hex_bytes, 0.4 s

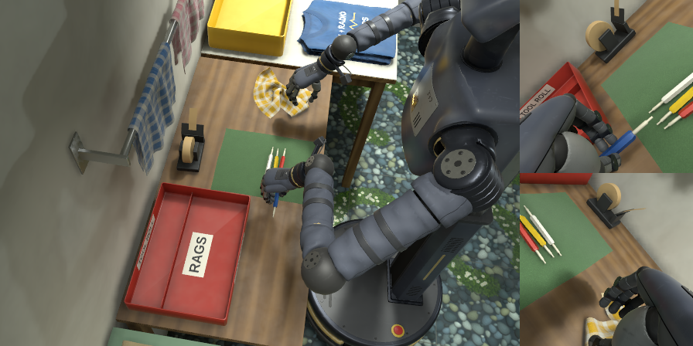R 180 1219 1072, 0 100 0, -98 0 -19, 36, tips 15 22 125, 21 72 126, 4 73 126, -12 73 122, -28 74 109. L 88 1234 737, 1 100 0, 95 -1 -30, 8, tips 15 -32 124, 21 -56 125, 5 -55 125, -13 -51 121, -28 -53 109. Base. Camera 2099, 3 84 54, 100 -3 0

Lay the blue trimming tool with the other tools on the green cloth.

7277587F77F98037869DD7FD7EE7FF80080080080080080080080C80080C80A800B33736820800800800FFF800800800800800800800800800800800800800800800800800800
